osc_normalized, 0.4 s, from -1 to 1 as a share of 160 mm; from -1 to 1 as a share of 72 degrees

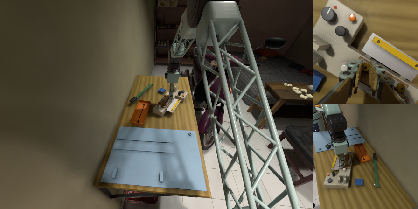R 913 166 93, 0 0 -100, -100 1 0, 19. Camera 63 217 760, 73 6 -68, 9 -100 0

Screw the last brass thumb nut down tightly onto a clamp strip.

[0.000, 0.000, 0.000, -0.002, 0.001, -0.495, 1.00]
